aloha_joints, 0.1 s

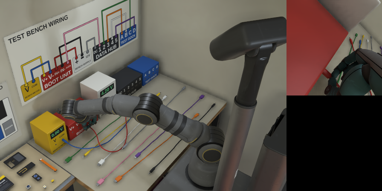R joints -33 52 -17 62 -23 79 118, 569 104 34, 7 1 -100, 1 -100 -1, 0, tips 14 33 90, 16 45 91, 6 37 55. Torso joints 502. Base. Camera -226 787 995, 48 -64 -61, -79 -61 2
[-0.568, 0.911, -0.291, 1.075, -0.398, 1.371, 2.065, 0.00, 0.014, 0.033, 0.090, 0.016, 0.045, 0.091, 0.006, 0.037, 0.055, 0.502, 0.000, 0.000, 0.000]

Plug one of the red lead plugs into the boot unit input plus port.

[-0.569, 0.908, -0.291, 1.082, -0.398, 1.370, 2.067, 0.05, 0.014, 0.027, 0.090, 0.015, 0.052, 0.092, 0.006, 0.037, 0.060, 0.502, 0.000, 0.000, 0.000]
